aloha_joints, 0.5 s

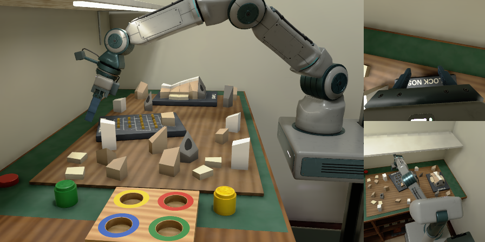R joints -34 50 -33 68 36 45 -21, 759 210 67, 41 13 -90, 30 -95 0, 70. Torso joints 389. Base. Camera 371 1103 334, 13 -95 -30, -99 -13 0
[-0.591, 0.865, -0.568, 1.193, 0.621, 0.782, -0.372, 0.64, 0.389, 0.000, 0.000, 0.000]

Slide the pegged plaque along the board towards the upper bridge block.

[-0.581, 0.885, -0.526, 1.248, 0.644, 0.695, -0.414, 0.64, 0.389, 0.000, 0.000, 0.000]
